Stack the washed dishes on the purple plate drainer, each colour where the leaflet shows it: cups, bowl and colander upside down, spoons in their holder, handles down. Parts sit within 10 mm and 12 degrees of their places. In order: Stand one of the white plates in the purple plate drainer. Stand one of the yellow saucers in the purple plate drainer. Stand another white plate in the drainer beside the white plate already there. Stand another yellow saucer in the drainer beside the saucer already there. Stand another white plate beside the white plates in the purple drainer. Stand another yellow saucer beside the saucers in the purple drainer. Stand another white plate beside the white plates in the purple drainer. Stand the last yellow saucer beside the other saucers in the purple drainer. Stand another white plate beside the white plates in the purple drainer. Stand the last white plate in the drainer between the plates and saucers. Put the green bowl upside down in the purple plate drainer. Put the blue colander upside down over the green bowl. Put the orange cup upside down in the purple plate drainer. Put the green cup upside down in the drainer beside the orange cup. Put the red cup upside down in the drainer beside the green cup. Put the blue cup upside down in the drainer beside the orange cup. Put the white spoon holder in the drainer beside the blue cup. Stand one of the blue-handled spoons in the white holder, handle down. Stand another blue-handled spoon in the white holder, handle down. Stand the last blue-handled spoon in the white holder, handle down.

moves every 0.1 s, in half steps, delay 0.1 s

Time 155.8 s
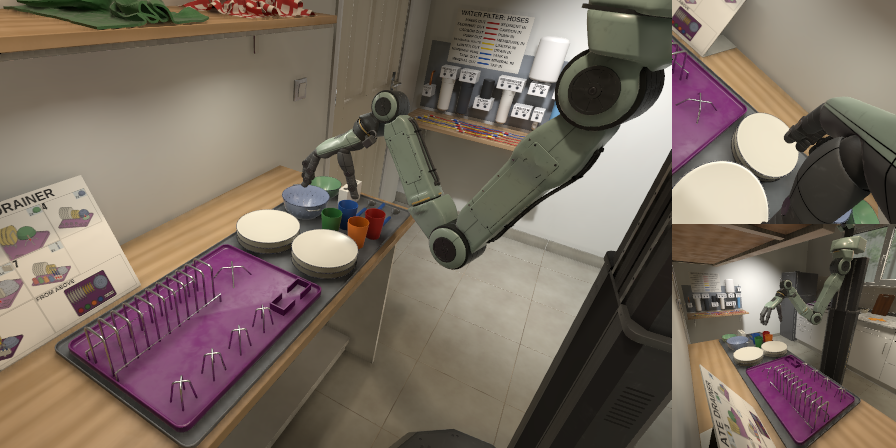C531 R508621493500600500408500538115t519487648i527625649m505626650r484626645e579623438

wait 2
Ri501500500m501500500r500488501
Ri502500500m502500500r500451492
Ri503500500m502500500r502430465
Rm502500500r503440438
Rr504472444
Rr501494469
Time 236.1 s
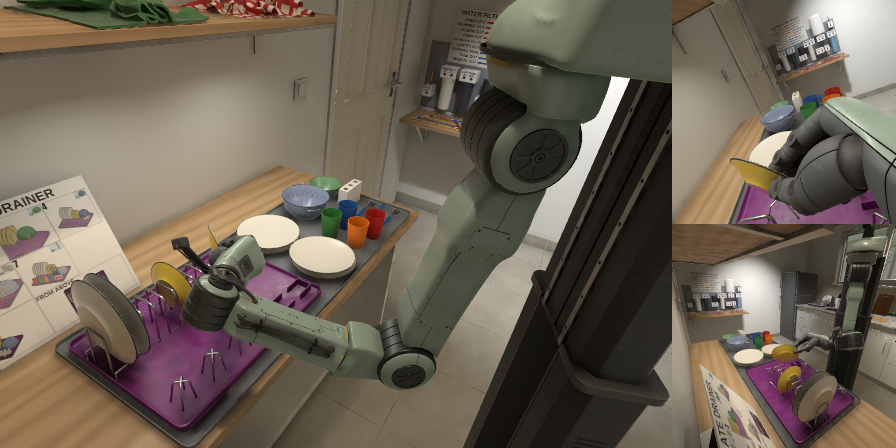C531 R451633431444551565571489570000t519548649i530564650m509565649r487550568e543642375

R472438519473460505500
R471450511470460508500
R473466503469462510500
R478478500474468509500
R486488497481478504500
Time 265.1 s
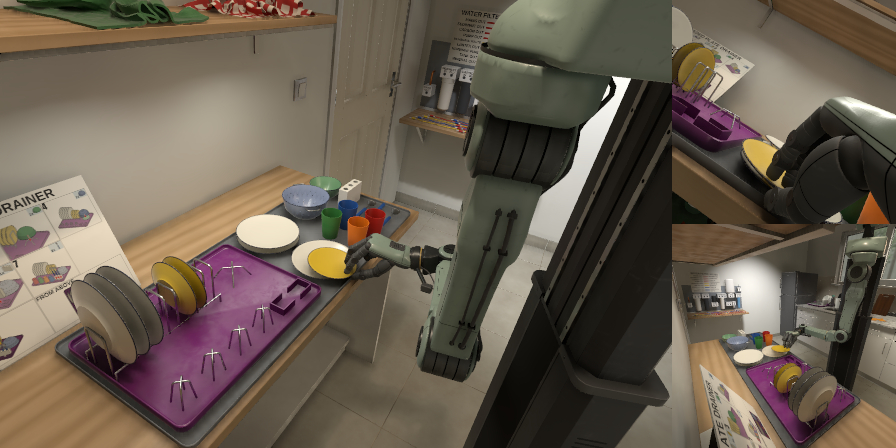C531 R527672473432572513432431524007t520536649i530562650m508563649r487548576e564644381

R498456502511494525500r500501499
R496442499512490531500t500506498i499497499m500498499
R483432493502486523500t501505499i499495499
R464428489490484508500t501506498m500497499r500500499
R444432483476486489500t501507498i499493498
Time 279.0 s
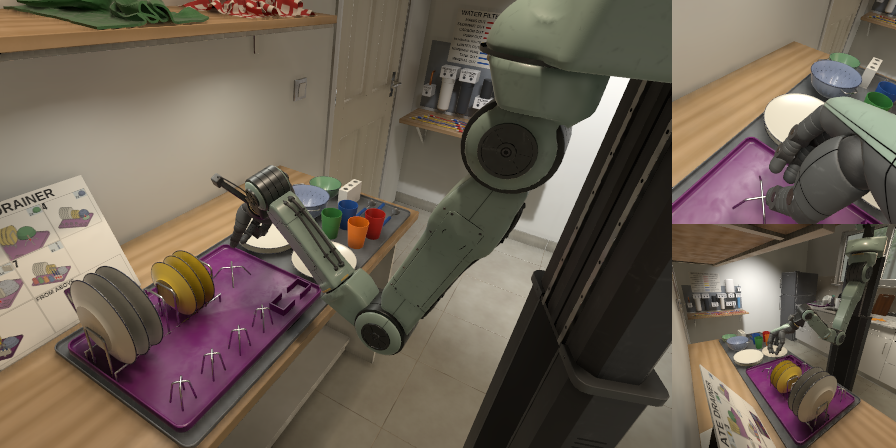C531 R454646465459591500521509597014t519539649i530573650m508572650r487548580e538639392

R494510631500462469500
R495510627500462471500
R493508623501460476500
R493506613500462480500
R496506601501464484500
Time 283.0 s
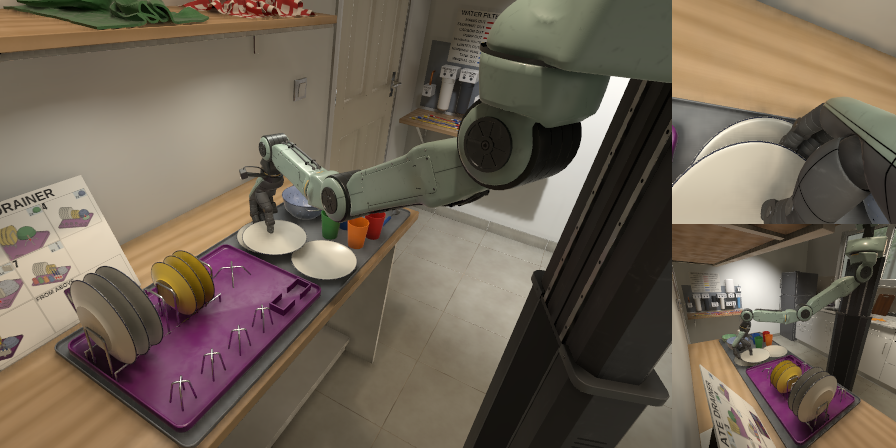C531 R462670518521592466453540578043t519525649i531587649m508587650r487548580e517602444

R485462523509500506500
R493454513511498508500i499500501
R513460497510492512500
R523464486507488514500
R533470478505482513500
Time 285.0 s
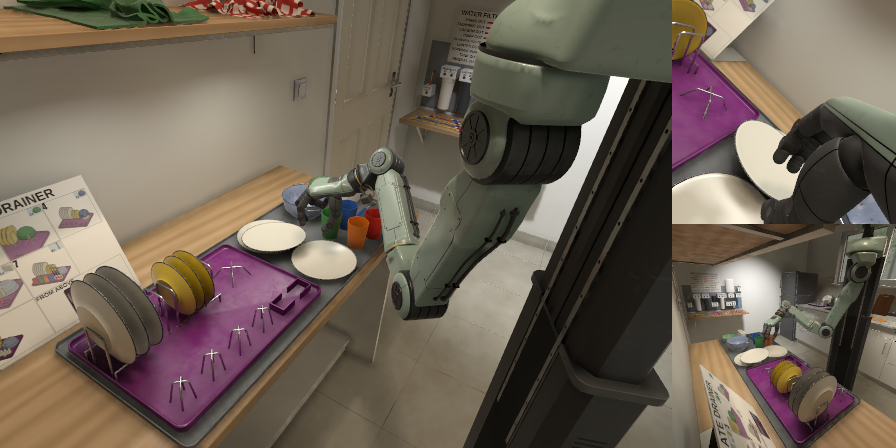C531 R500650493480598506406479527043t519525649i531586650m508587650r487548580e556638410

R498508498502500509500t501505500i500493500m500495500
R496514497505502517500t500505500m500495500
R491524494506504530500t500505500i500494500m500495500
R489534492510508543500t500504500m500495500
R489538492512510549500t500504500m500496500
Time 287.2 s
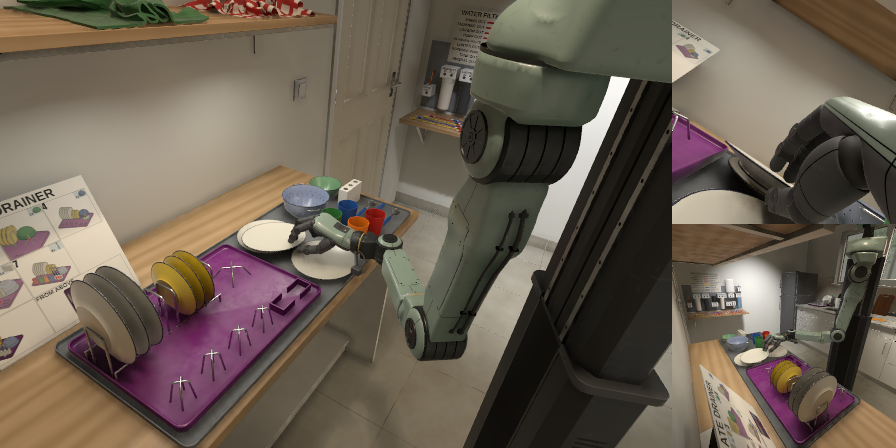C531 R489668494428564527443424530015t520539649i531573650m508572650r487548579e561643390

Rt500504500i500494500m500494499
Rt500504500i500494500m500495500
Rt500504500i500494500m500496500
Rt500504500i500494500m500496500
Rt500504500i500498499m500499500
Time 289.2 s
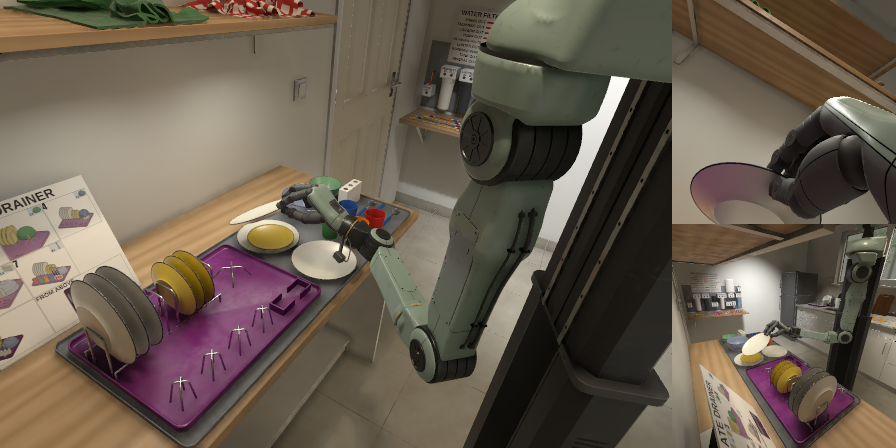C531 R478634486415534539475407528000t520548647i532563650m510564650r487550568e562644379

R448460443480514516500
R450462443481512514500
R451462441479512514500
R451460439479510514500
R452458437479506514500
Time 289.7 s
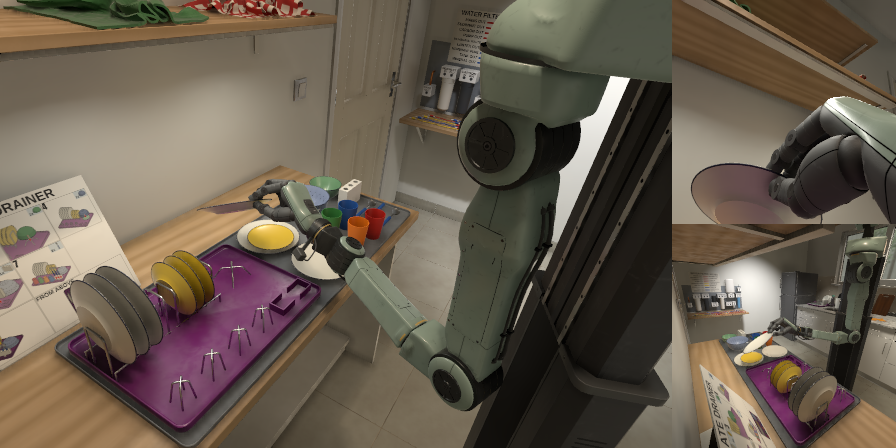C531 R464623470416531544493413549000t520548647i532563650m510564650r486552568e570643367

R456458436478504516500
R458458436478504516500
R456458434476502518500
R457460430474500519500
R457464428471500521500
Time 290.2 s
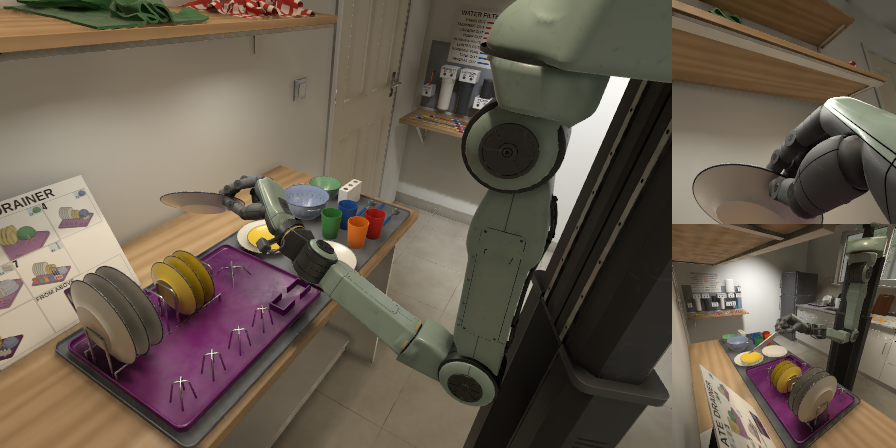C531 R451612451413528541508427568000t520548647i532563650m510564650r486552568e573643370

R459466429465500520500t504524490m497485492r500500499
R460468425461500521500
R462470425459502520500
R466474426456506516500
R466480424453506513500
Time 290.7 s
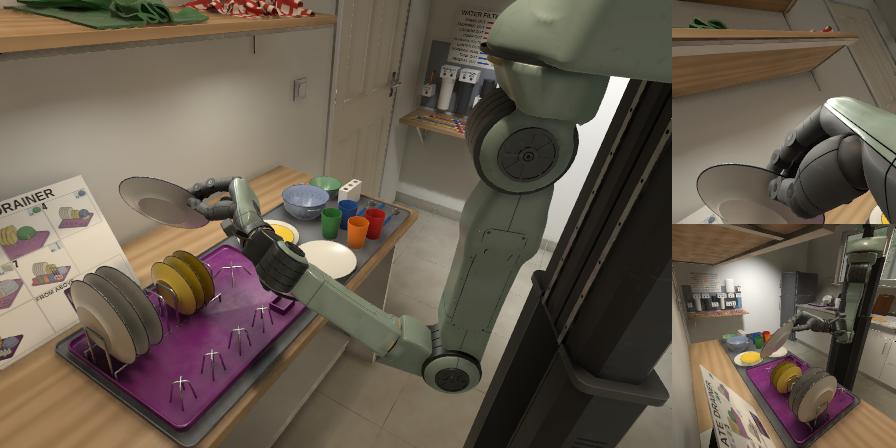C531 R440603430409524534522459588000t521548648i532563650m510563650r486552567e565644376

R470486427453508509500
R477492432457512501500
R483496433458514496500
R487500442465512491500
R492502458476510489500
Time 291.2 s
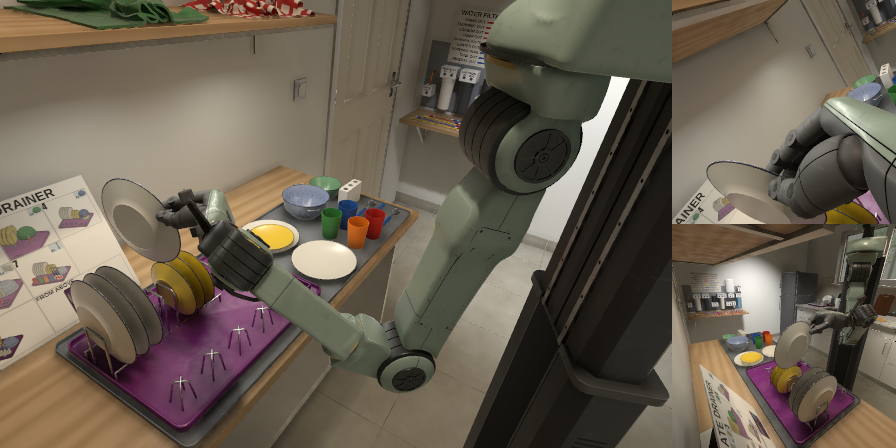C531 R433601410412534532534500594000t521548648i532563650m510562649r486552567e542642373

R498500477486506491500
hold
hold
hold
hold
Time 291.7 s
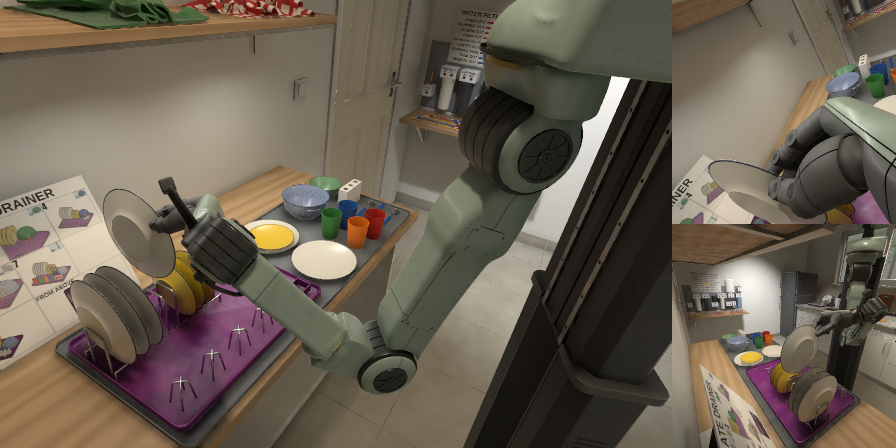C531 R433602405415542532538506592000t521548648i532563650m510562649r486552567e533639370

hold
R497506495t505525489
R494512491500502502500
R491522482500504502500
R489530475
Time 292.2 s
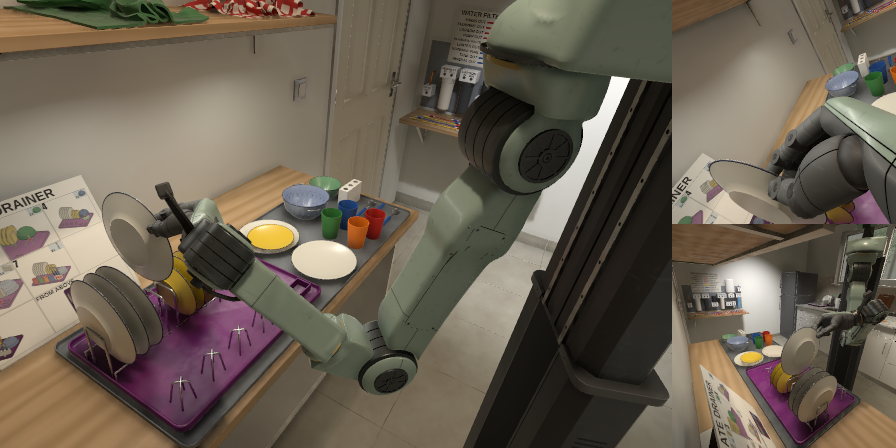C531 R432604404415542533539507592000t521548648i532563650m510562649r486552567e533639370

R489534473500504500500
R490532478
R493528484
R497524493
R498522498
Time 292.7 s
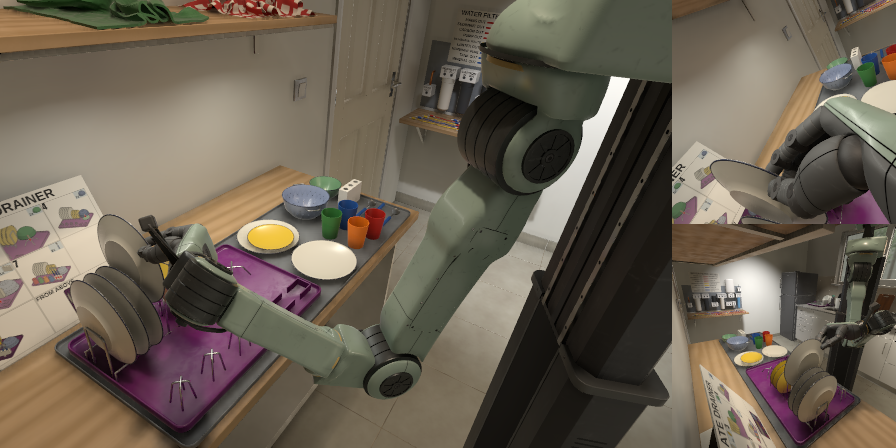C531 R429613398416542535541507591000t521548648i532563650m510562649r486552567e534639368

R500522500
R504528501
R504534503
R503540505500502502500
R503546505
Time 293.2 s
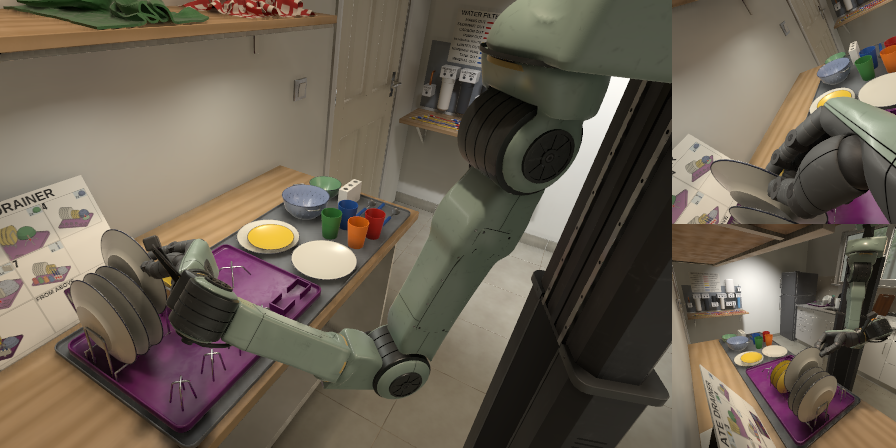C531 R429621398416542535541507591000t521548648i532563650m510562649r486552567e539641369

R503550505500500500500
R504548503
R504544503
R502538500
R502526500
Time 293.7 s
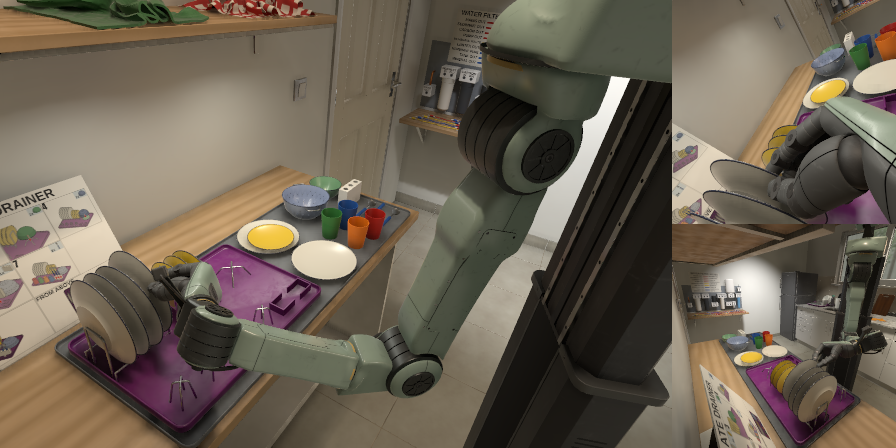C531 R430634399416542535541507591000t521548648i532563650m510562649r486552567e544642371

R500514500
hold
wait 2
R500500500500500500500t503513496i497492497m498493497
Rt499500500i500499500m500499500
Rt500499500i500501500m500501500
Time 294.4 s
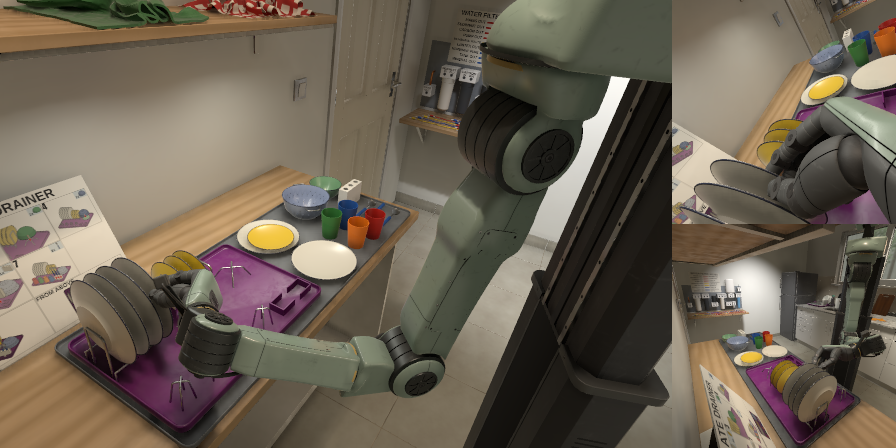C531 R430637399416542535541507591000t521547648i532563650m510562649r486552567e546642371

hold
Rt500500499i500501499m500501499
Ri500501500m500501500
Rt500496500i500506500m500505500r500500501
Rt499492500i499509500m499510500r500498506
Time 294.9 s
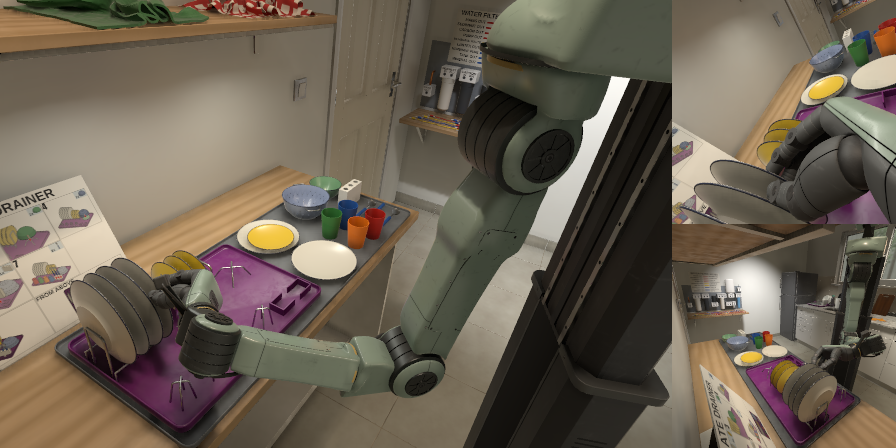C531 R430637399416542535541507591001t521545648i532565650m510564649r486552567e546642371

Ri499507499m499508500r501497508
Rt499496501i499503500m499505501r501497508
R502498500t499497501m499501501r500499506
Rr500500504
R505494497r500500503
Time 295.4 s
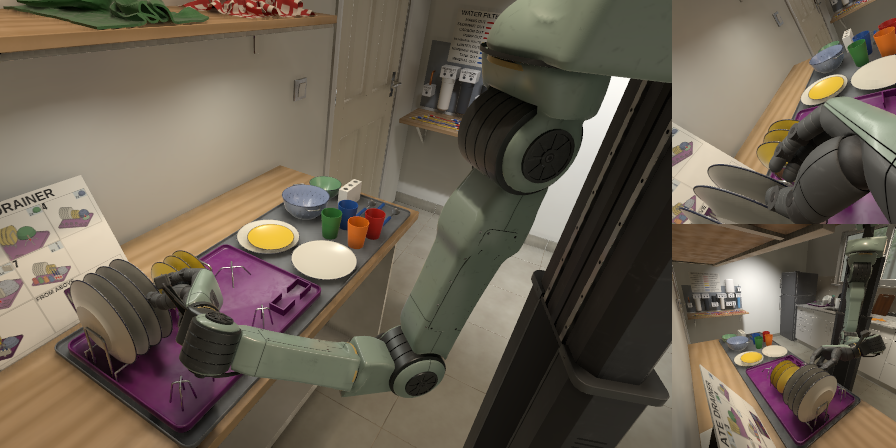C531 R430637400416542535541507591016t520538648i531573650m509573650r487548576e546642371

R513488495t499498501
R523480488
R534470482t500501500
R538466493510500502500t500503500
R535468519522500504500
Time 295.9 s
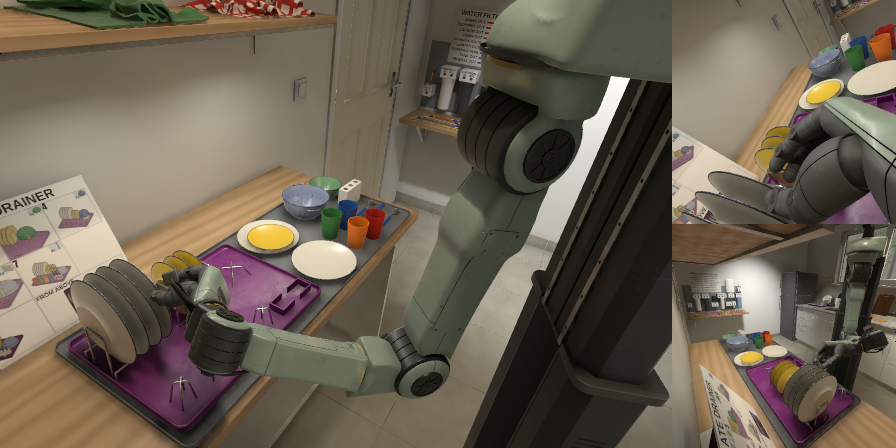C531 R435633397416542535541507591018t519536649i531573650m509573650r487548579e548643371

R526476552540498504500
R515488587560498504500
R509496598569496502500
R506500591564492495500
R506502583559492490500
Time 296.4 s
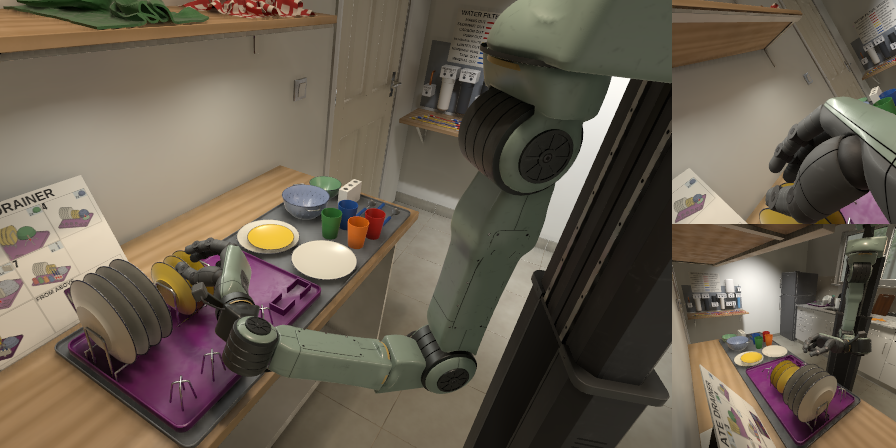C531 R441626414414522547539469587015t519539649i531573650m509573650r487548579e563644376

R505506576552492486500
R503510574544492482500
R501512574541494480500
R501516578533492476500
R500522582522490474500
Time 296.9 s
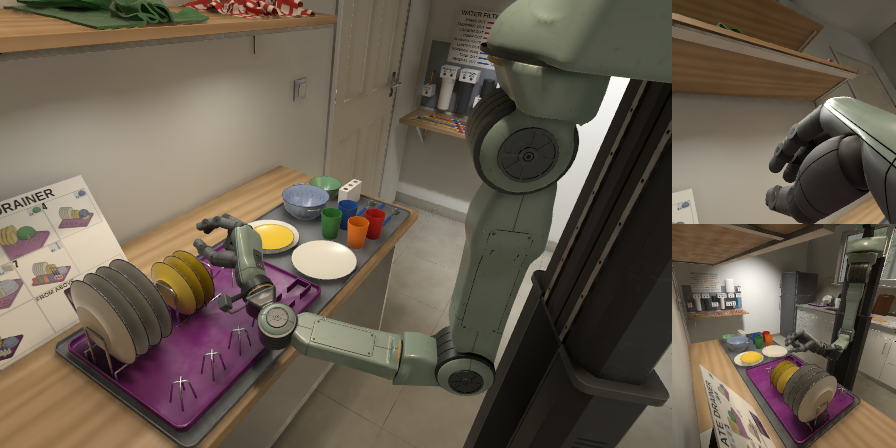C531 R442627435413514548524427564015t519539649i531573650m509573650r487548579e571643374

R501524584513490474500
R503524588505490475500
R503528595493488474500
R503530596484488476500
R504526589482486478500
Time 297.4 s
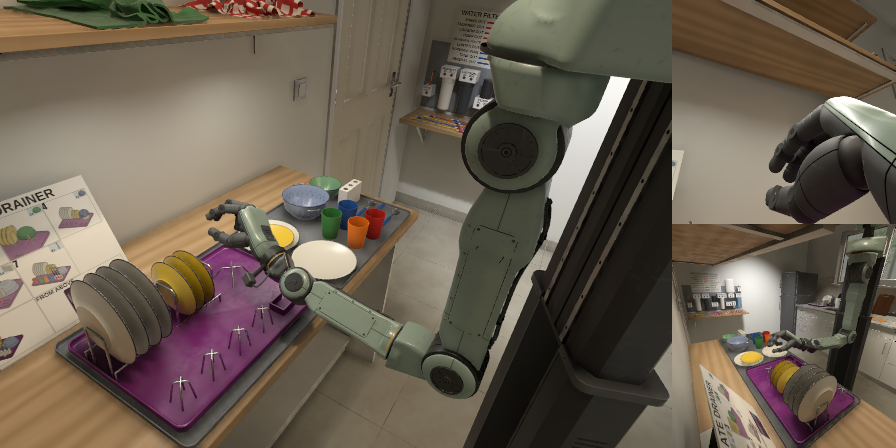C531 R442634459413531539497419558015t519539649i531573650m509573650r487548579e566644374

R506524581482486480500
R509526577479488482500
R507524575480486480500
R507522577479486473500
R510522580478486469500
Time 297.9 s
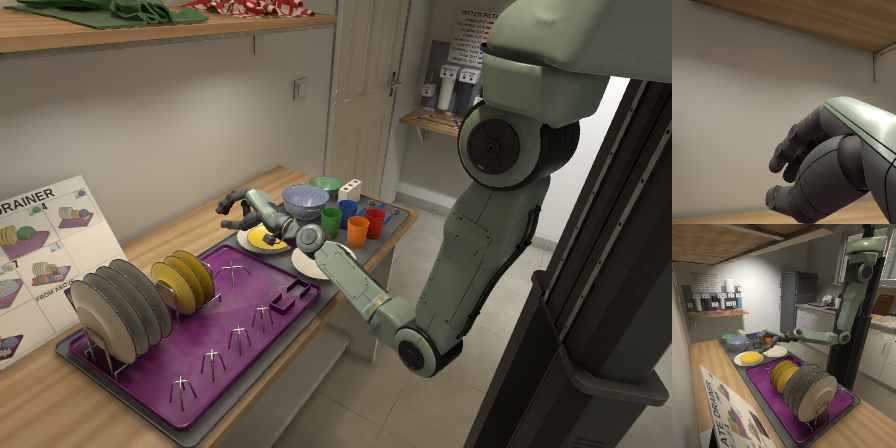C531 R443641480417552519473433569015t519539649i531573650m509573650r487548579e555643385

R512520580479486465500
R515520578480490457500
R519520579482496447500
R523520578483502443500
R525516577481510441500
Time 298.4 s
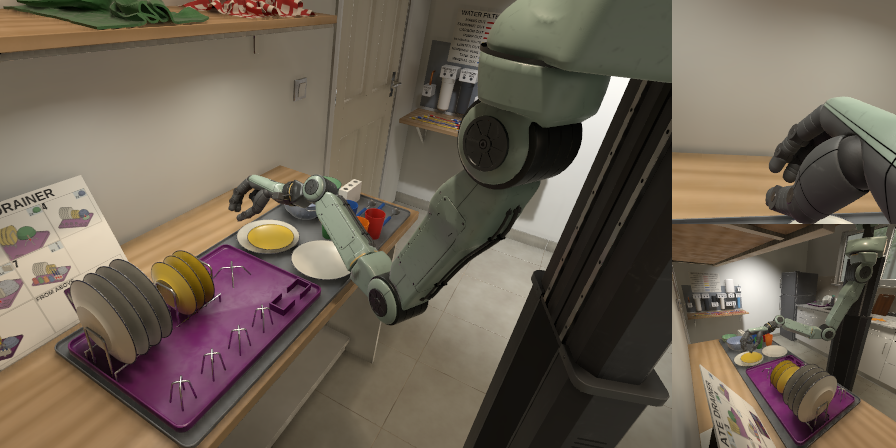C531 R448649501441581497446464576015t519539649i531573650m509573650r487548579e543636410

R526512573482516439500
R527506567484522440500
R530502561488526440500
R525496546494524450500
R515492526497518465500
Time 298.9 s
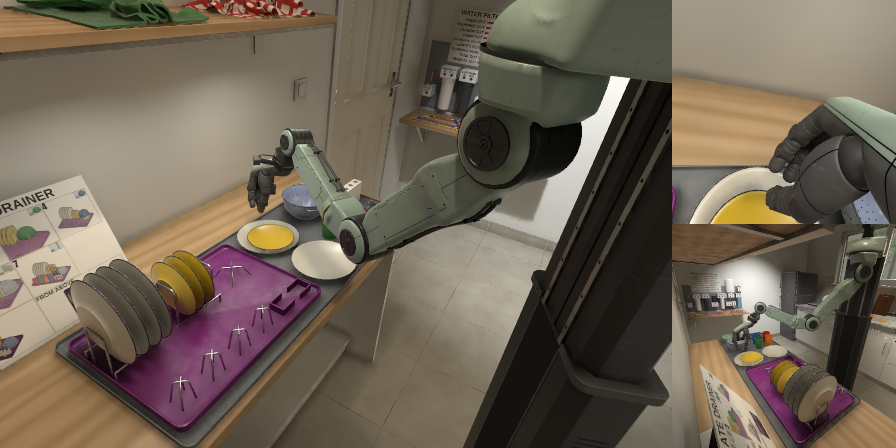C531 R459653521491598485453509588015t519539649i531573650m509573650r487548579e526617434

R508494512500510482500
hold
R500500500502500498500
hold
R498502500t500501500
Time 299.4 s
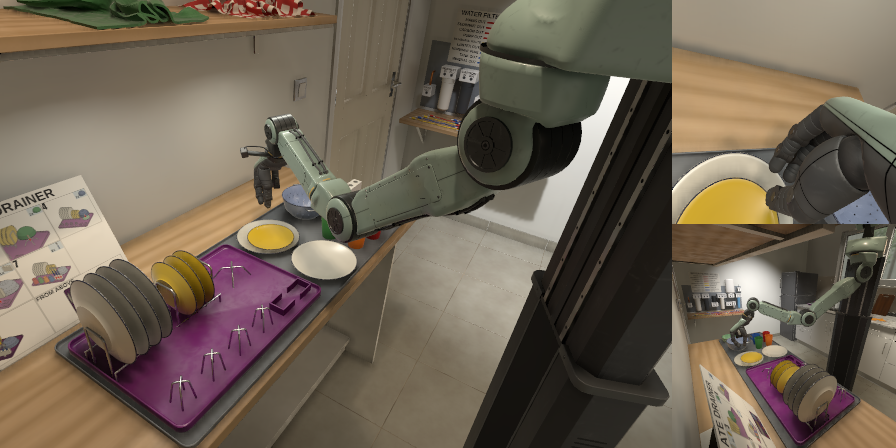C531 R462652524506598484464517591015t519539649i531573650m509573650r487548579e521610438

R498508498498498500500t500497500i500503500m500503500
R498516498496498497500t500494500i500507500m500507500
R498532502495496497500t500490500i500510500m500510500
R496548501493494496500t500489500i500511500m500511500
R498556500491494496500
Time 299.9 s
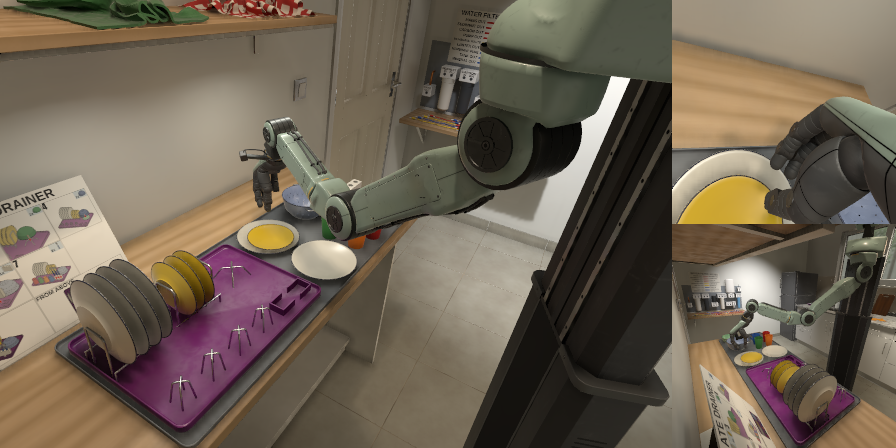C531 R462656524508598481462520590027t519534649i531579650m509579650r487548579e520609439

R498556500493494496500
R500546500495496497500
R501536496496498499500
R504524493498500500500
R507514487498500500500
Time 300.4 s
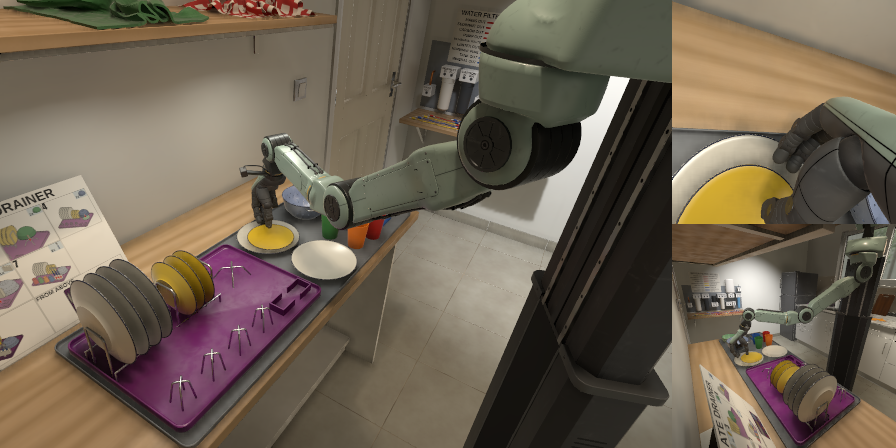C531 R461670524512596474459528587042t519526649i531586650m509587650r487548579e519605442

R508506481495500497500
R511502478491500496500
R511500478491500496500
R511500478493500496500i499500500
R507500483495500497500
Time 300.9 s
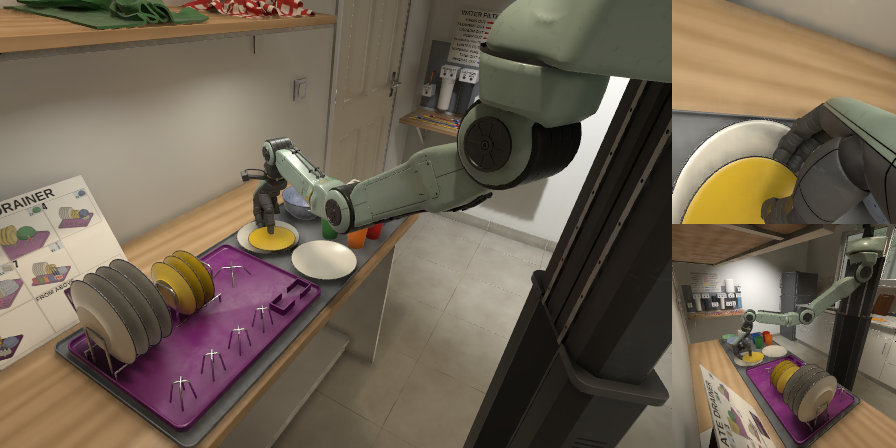C531 R464672519515594469460534585042t519526649i531587650m509587650r487548579e520607441

R504498493
R500490502
R496480507502500500500
R494466507505500503500
R495454503509500504500
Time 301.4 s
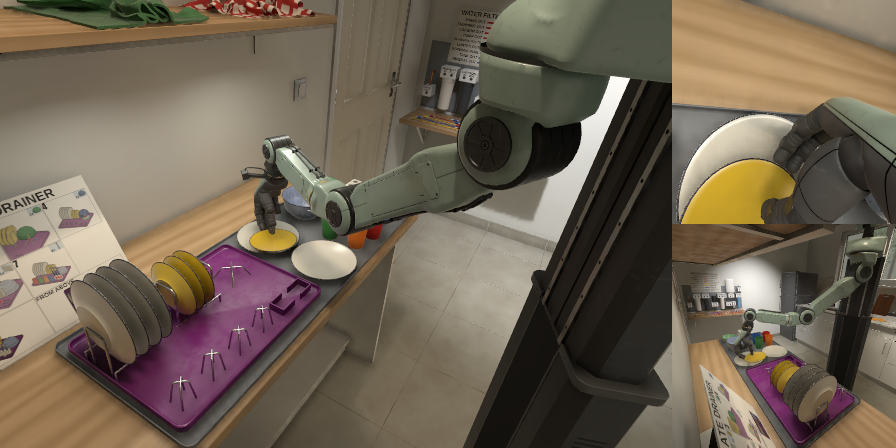C531 R465670517516593467460536584042t519526649i530587650m509587650r487548579e520608441

R502458488514504503500
R508474469516506503500
R512484460518506504500
R516488452522508504500
R518494442522510504500
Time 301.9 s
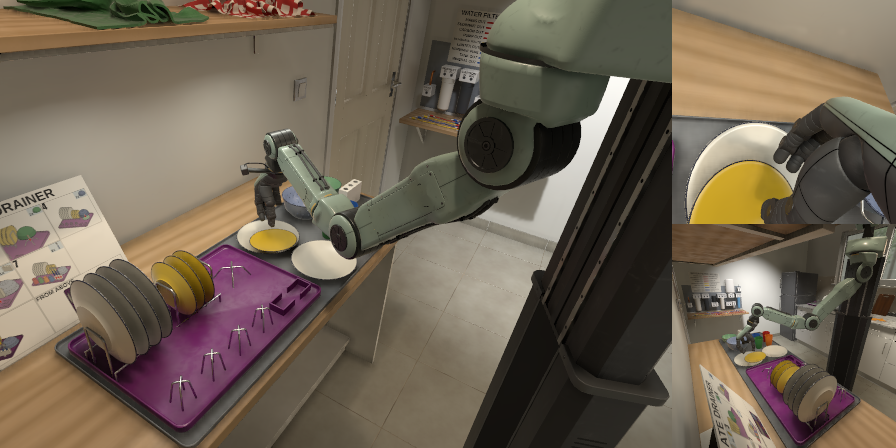C531 R465660513511597480462522590042t519526649i530587650m509587650r487548579e524618431

R521496437521510506500
R523496437523510507500
R528494432525510509500
R530490422526508511500
R530488422524508511500
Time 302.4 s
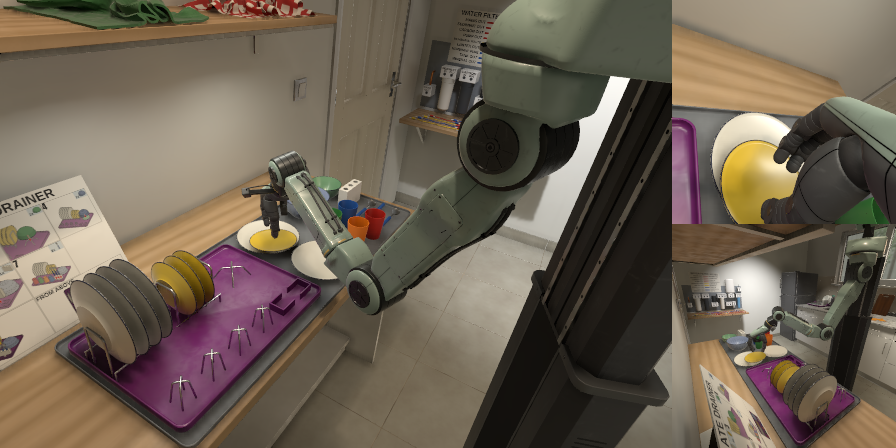C531 R471658497503600503471498596042t519526649i530587650m509587650r487548579e535635408

R527490436520506510500
R519492455515502507500
R510496480
R503502495500500500500
hold
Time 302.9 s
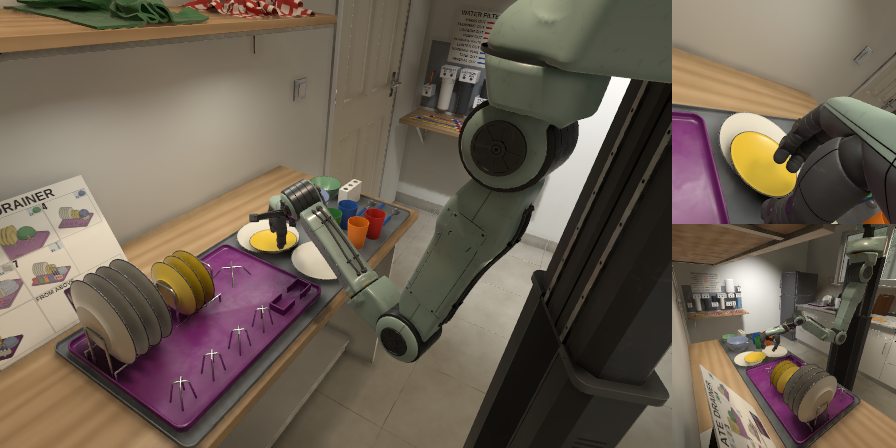C531 R477655483495598520475479595042t519526649i530587650m509587650r487548579e548642390

hold
R500506502508500502500t501504500i500497500m500497500
R501516504520502504500t501507500i500495500m500494500
R503528505533504507500i500495500
R505534507543502509500t500506500i500494500m500494500
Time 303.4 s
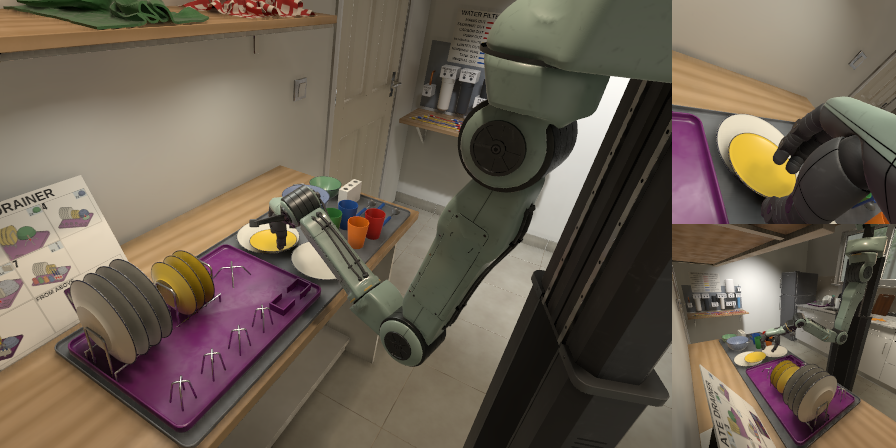C531 R477657484494596527477472593036t519529649i530584650m509584650r487548579e551642387

R502532502543498509500t500501500i500498500m500498500
R498530498539496508500t500506498i500497499m499497499r500500499
R497530495535494507500t500501500i500498500m500498500r500500501
R494532499529492508500t500504499i500497500m500497499r500501500
R491530502521494506500t500507498i500496499m500496498r500501497
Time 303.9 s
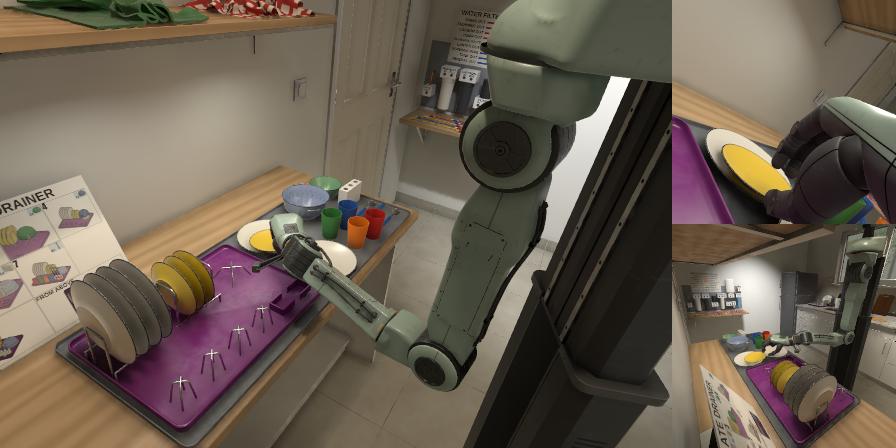C531 R477664486487579560479439576023t520536648i530579650m508578650r487548579e563644376

R492528509512496502500t500499500i500499500m500499500r499500500
R493522515m500501501r500499501
R494518519
R497516516
R498512510
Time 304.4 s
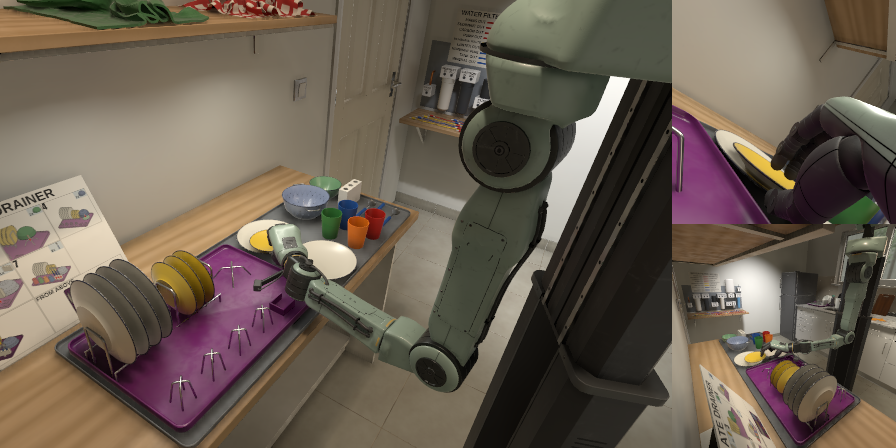C531 R474671489483572567478431568022t520536648i530577650m508577650r486548580e562644377

R499506506
R499502504
hold
hold
Ri500499500m500499500
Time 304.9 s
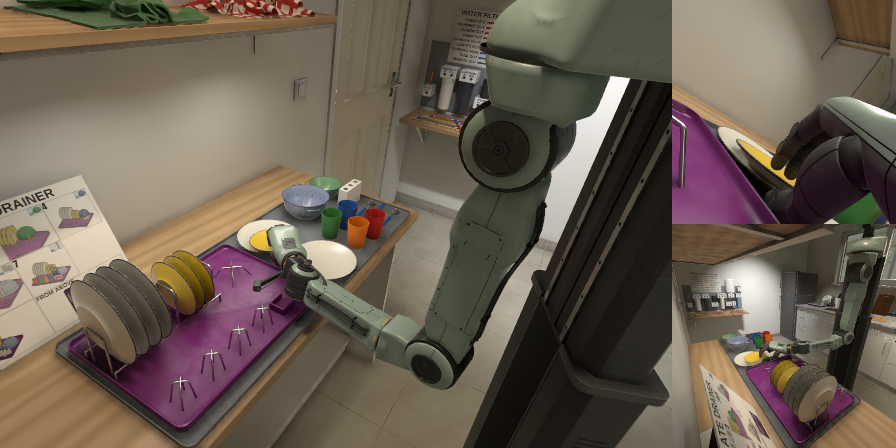C531 R474673491483572567478431569023t520535649i530577650m508577650r487548580e561644378

Rt500504500i500496500m500496500
Rt500505500i500495500m500495500
Ri500495500m500495500
Rt500504500i500495500m500495500
Rt500504500i500495500m500495500
Ri500495500m500495500
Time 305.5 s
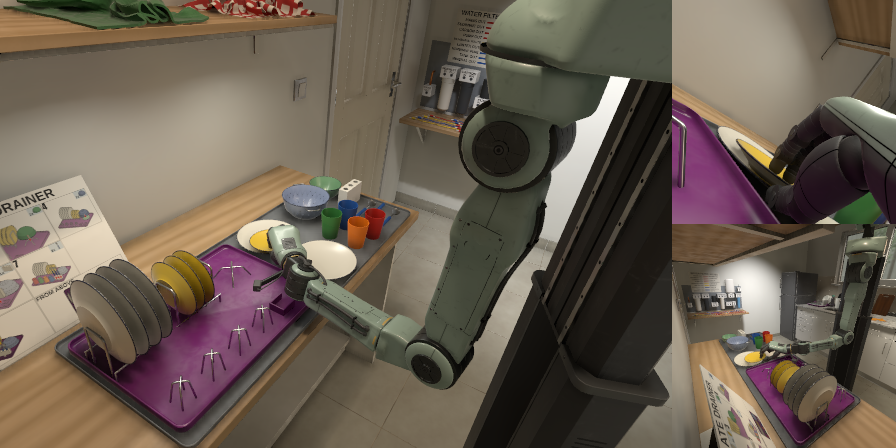C531 R474673491483572567478431569010t520541649i530570650m508570650r487548580e561644378

Rt499504500i500494500m500494500
Rt499499500i500496500m500494500
Rt500504499i500497499m500498499
Rt501507498m499498498r500501498
R502496500504502501500t501509498i499496499m499497498r500501497
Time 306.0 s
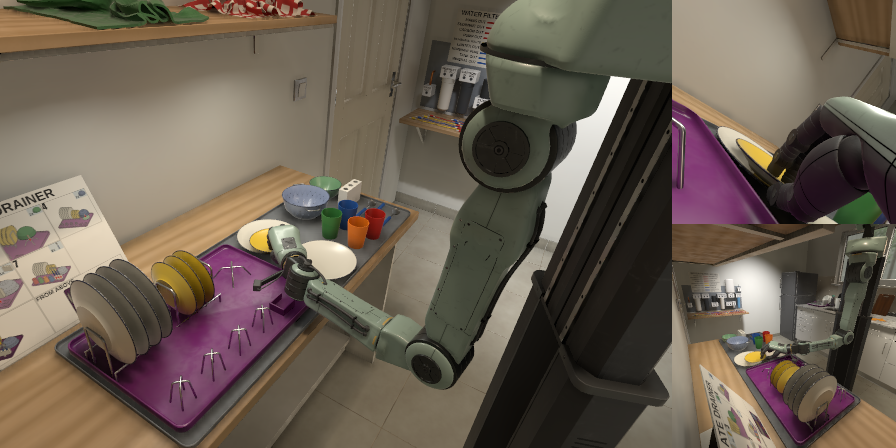C531 R474673491483572567478431569004t519543649i531566650m509565650r487548580e561644378

R502486498509502504500
R502468498517502507500i499495498r500500498
R503452496526504511500t501508498i499495498m500496498r500500498
R498438487527504518500t501509498i499495498m500495498
R488428477519506526500t501510497i499495498r500500498
